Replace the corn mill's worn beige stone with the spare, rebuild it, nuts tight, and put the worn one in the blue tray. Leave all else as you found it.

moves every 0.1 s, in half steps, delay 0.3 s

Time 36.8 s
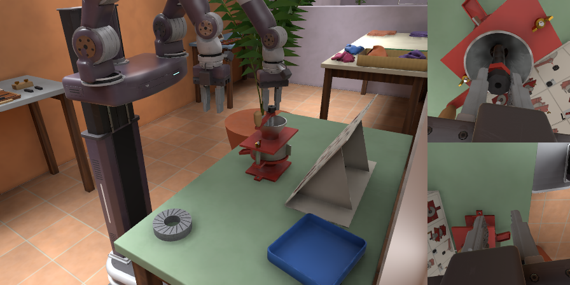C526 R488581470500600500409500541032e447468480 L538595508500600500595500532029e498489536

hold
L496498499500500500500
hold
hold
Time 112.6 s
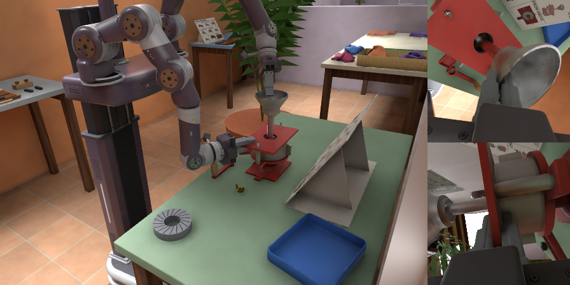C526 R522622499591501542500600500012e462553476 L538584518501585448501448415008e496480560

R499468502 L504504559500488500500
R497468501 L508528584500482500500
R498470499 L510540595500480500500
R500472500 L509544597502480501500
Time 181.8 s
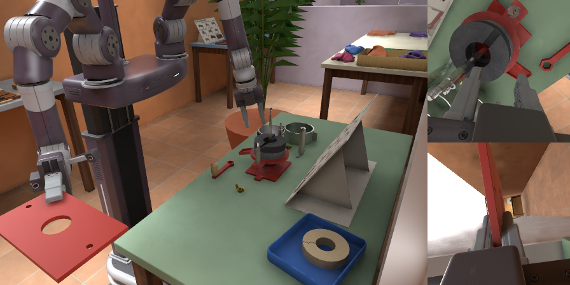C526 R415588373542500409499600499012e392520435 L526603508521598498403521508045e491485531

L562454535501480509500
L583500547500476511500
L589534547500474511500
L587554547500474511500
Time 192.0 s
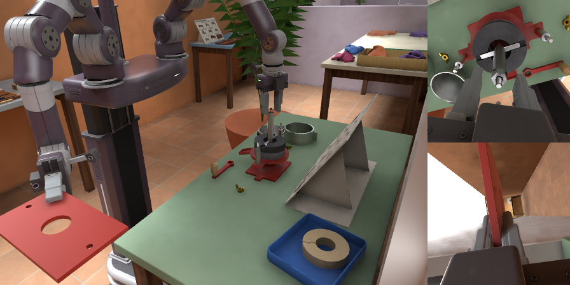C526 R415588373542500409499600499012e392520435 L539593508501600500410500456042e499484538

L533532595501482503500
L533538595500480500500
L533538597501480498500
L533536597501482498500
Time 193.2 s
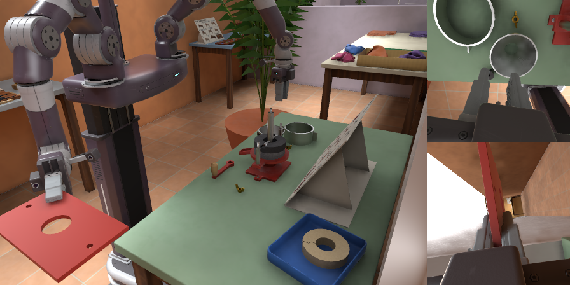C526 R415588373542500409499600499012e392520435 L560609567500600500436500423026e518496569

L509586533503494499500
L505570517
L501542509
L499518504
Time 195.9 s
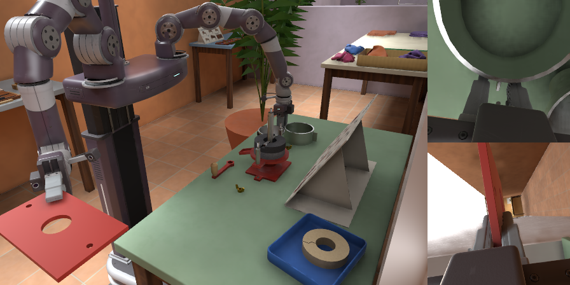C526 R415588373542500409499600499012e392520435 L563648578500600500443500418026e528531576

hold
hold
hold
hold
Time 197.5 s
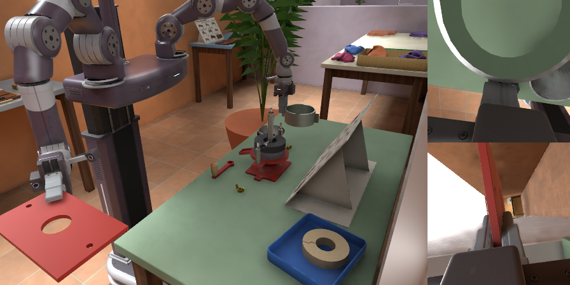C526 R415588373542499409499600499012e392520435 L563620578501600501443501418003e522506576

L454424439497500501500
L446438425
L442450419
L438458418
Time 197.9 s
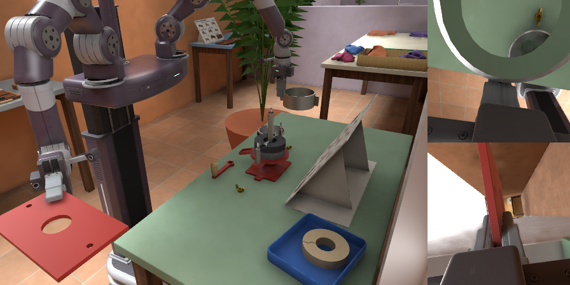C526 R415588373542500409499600499012e392520435 L556601568501600501443501418003e513489569

L438460418
L438460418
L438460418
L439460416
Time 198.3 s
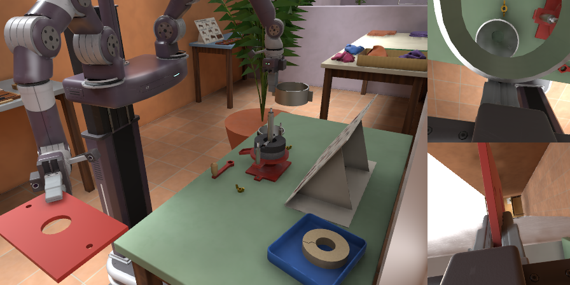C526 R415588373542500409499600499012e392520435 L544592550501600501443501418003e503479560

L439460416
L439462416
L443474422
L457518442
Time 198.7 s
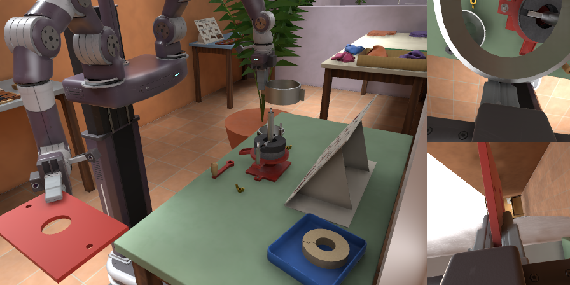C526 R415588373542500409499600499012e392520435 L531584531501600501443501418003e492473551

L475562470
L491586490
L498588499
L499586502
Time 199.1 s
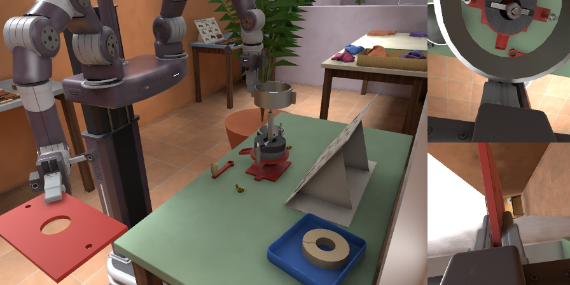C526 R414588373542500409500600499012e392520435 L522587519500600501443501418003e489475543

L497582503
L497574503
L499556504
L499530504
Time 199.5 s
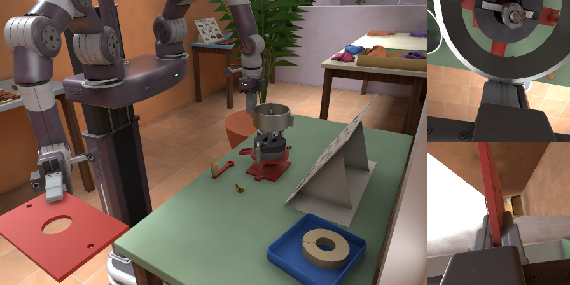C526 R415588373542500409499600499012e392520435 L522607518499600501443500418003e497487537

hold
hold
L499496502499500497500
hold
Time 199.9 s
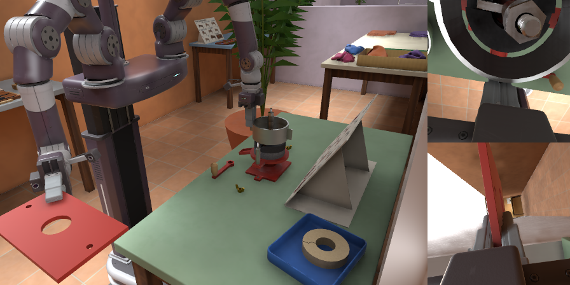C526 R415588373542500409499600499012e392520435 L522615518500600500443500418003e500493534

hold
L501508504
L500520506
L501522504
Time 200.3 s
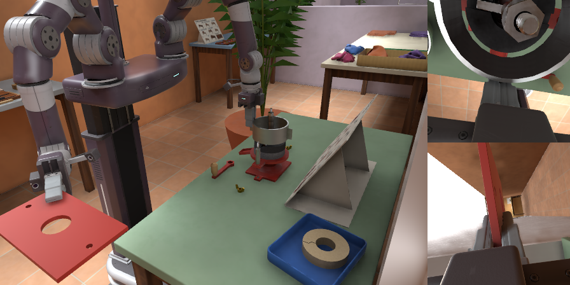C526 R415588373542500409499600499012e392520435 L522615518500600500443500418003e500493534

L499518504
hold
hold
hold
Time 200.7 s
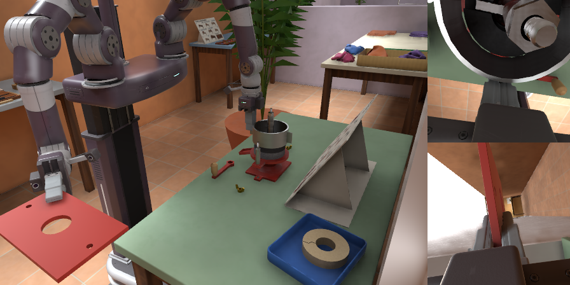C526 R415588373542500409499600499012e392520435 L522619519500600500443500418003e502497533

L499498502
L499500502
L499508504
L499518504
L499518504
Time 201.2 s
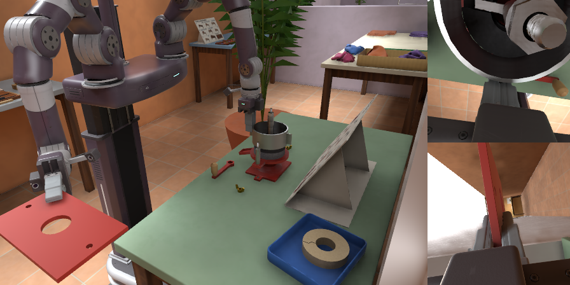C526 R415588373542500409499600499012e392520435 L522620519500600500443500418003e502497533

L499514504
L499512504
L499512502
hold
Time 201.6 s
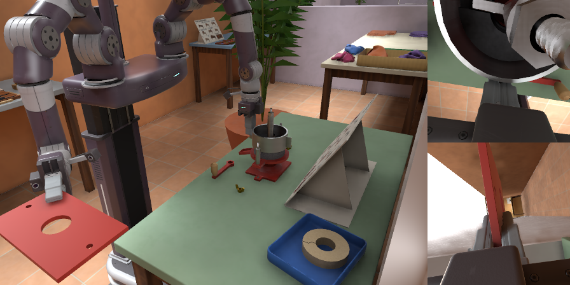C526 R415588373542500409499600499012e392520435 L522623519500600500443500418003e503501532

hold
hold
hold
L501506504
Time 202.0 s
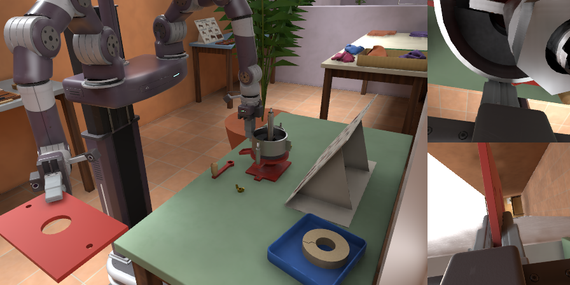C526 R415588373542500409499600499012e392520435 L522626519500600500443500418003e504502532

L501516504
L499520504
L499518502
L499510502
hold
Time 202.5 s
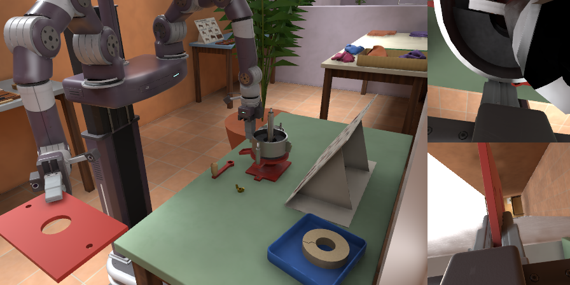C526 R415588373542500409499600499012e392520435 L522629519500600500443500418003e505505531

L499500504498500499500
hold
hold
L499502504500500500522
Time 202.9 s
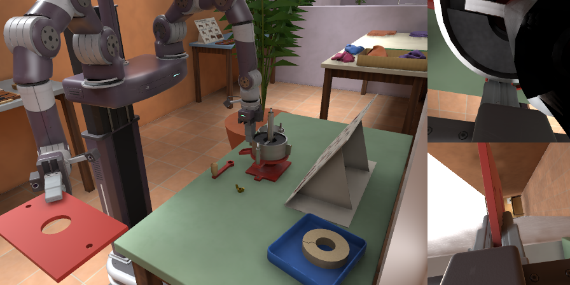C526 R415588373542500409499600499012e392520435 L522630519501600500443500418003e505506531

hold
hold
hold
R503494503 L499494504
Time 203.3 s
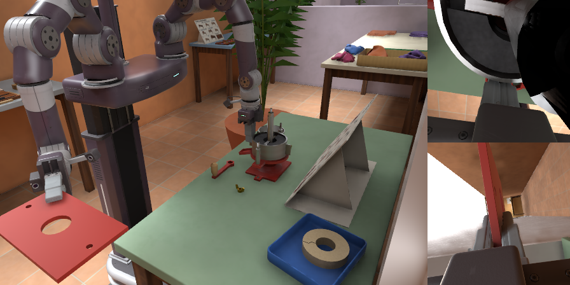C526 R415588373542500409499600499012e392520435 L522630519501600500443500418025e505506531

R523494506496494499500 L499474504
R547494511496488499500 L501454504
R571492515496482499500 L505442515497494503500
R589492520496478499500 L509446529493486506504
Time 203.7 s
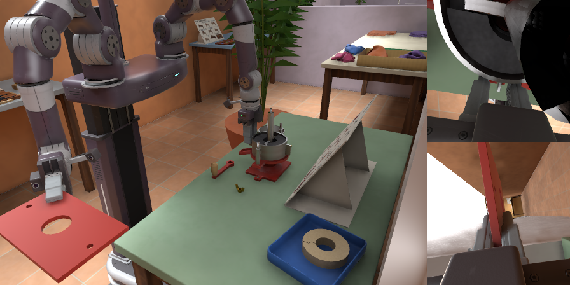C526 R416588373542500409499600499012e393520435 L522630519501600500443500418025e505505531

R603490527496474499500 L516470544489478507500
R607492535497472497500 L520498556486472508500
R609492540497470497500 L522510561484468509500
R607492545496470499500 L520512561482468508500
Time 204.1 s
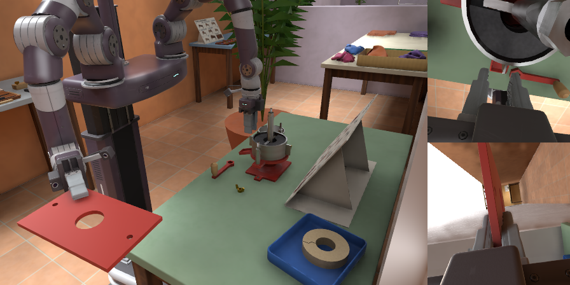C526 R432587376555500416499600499012e402519434 L523619522499600496449496414029e505496539

R602492552496470499500 L520510561483468505500
R602492559497470497500 L522510561482468504500
R600492564497470497500 L522510561482468504500
R596492569497472497500 L522512561482468502500
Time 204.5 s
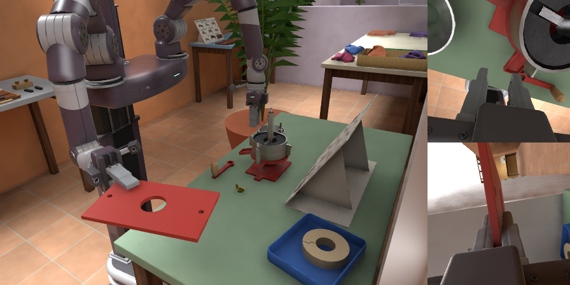C526 R455587384571500430499600499012e414519434 L528621535495598483471482406029e509499554

R592492574499472497500 L524512562483468500500
R588492579499470497500 L524512562483468500500
R584492584497470497500 L524510562483468500500
R579492586497470497500 L525510560482468498500
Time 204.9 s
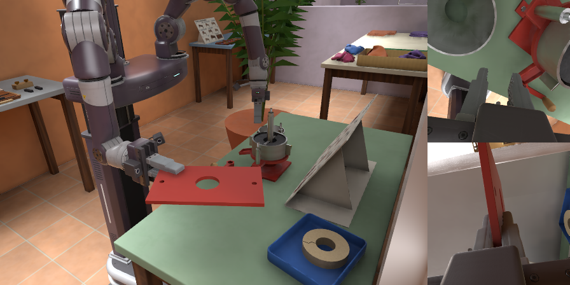C526 R477586397584499447500600498012e426518437 L533624547499595469494469405029e510505569

R573494591499470497500 L525510560482468496500
R568492593499470497500 L524510558484468496500
R564492598499472496500 L520508550487474495500
R559492600499472496500 L515504535491482495500
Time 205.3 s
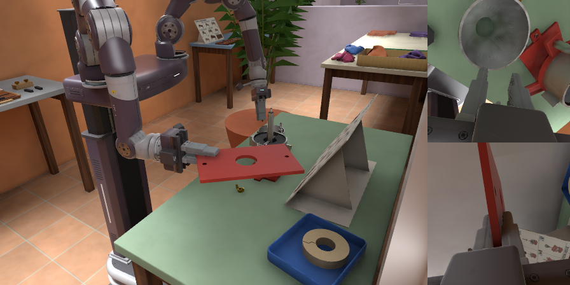C526 R495586415594500466499600498012e436518442 L539626560508590457516456412029e510510583

R555494605499470497500e540502542 L506502519496490499500
R549494605499470497500e535502543
R541492609499470496500e535504543
R534492612499470496500e533504544 L498496499
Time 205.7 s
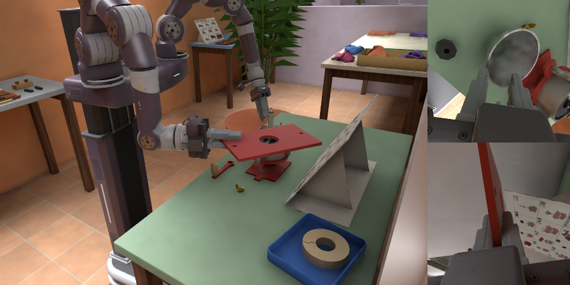C526 R509585436599500487500600498012e446517450 L543628569518585451529448420029e509514591

R528492615499470496500
R524494615499470496500
R518494615501470496500
R509492614501472496500
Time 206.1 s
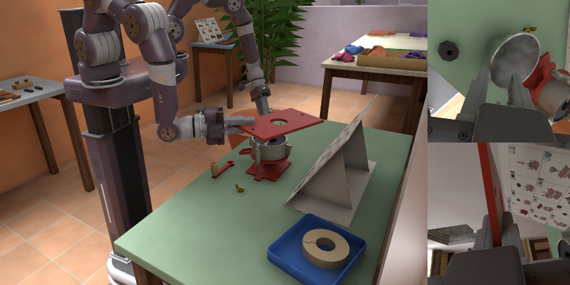C526 R518585459600501509500600498012e453517460 L543628569518586451530448420029e509514591

R503492610501474496500
R499494597501476496500
R496494582501478496500
R495496560501484496500
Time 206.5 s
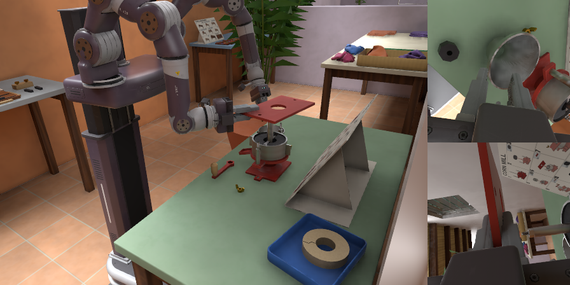C526 R522585483596500529500600498012e458516471 L543628570518586451530448420029e509514591

R495514532501492496500
R497538509501496496500
R496560499
R497570497
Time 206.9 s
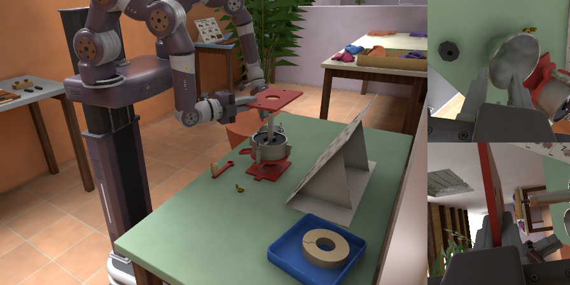C526 R522585499591501542500600498012e461518476 L543628570518586451530448420029e509514591

R494574498
R494574498
R495564496
R495550496
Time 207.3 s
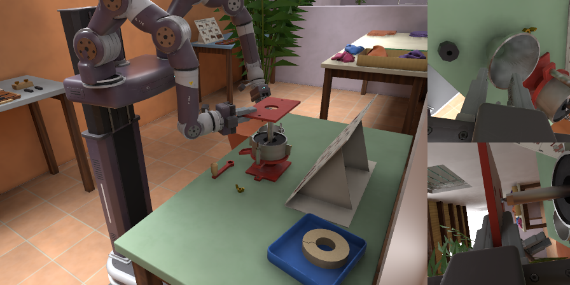C526 R523601500590500543501600498012e464533476 L543628570518586451530448420029e509514591

R495528496
hold
hold
hold
